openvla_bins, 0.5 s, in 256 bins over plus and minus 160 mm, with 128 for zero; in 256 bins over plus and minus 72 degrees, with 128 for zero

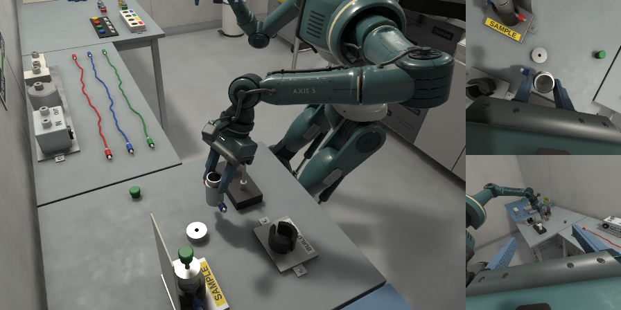R -50 -471 1087, -3 77 -64, -100 -6 -2, 110. L -37 56 759, -31 86 41, -64 -51 57, 39. Base. Camera 650, 2 -76 -65

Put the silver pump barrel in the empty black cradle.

128 128 128 128 128 128 255 162 138 114 128 128 127 68 128 128 128
